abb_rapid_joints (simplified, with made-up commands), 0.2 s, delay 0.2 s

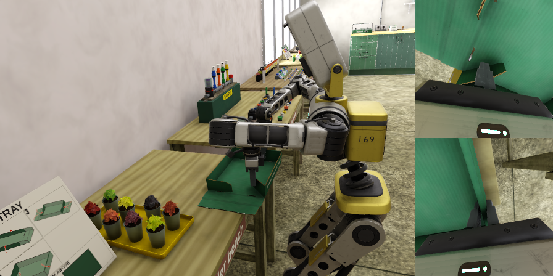R joints 95 70 -113 132 -101 74 -113, 317 -254 830, 1 1 -100, -8 -100 -1, 13. L joints 99 20 -111 119 89 -71 108, 313 36 842, -1 1 -100, 18 -98 -1, 0. Torso joints 357. Base. Camera 78 1131 1454, 33 -88 -35, -94 -32 -9
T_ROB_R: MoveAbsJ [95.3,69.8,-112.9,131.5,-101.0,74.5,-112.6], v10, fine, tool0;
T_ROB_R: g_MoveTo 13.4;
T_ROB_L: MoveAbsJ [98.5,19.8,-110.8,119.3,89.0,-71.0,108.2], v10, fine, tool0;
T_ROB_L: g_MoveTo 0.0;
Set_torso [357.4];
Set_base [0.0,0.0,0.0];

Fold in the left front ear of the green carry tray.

T_ROB_R: MoveAbsJ [94.4,68.8,-113.7,130.8,-101.9,74.5,-111.9], v20, fine, tool0;
T_ROB_R: g_MoveTo 8.6;
T_ROB_L: MoveAbsJ [97.3,14.4,-109.4,120.8,87.3,-70.9,115.7], v150, fine, tool0;
Set_base [-0.1,0.0,0.0];
